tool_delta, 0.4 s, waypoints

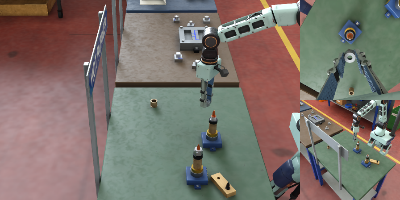R 222 989 1510, 0 100 1, -58 1 -82, 29. Base. Camera 1179, 0 55 84, 100 1 0

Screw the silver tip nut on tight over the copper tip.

R552511479500501469471 B500500500
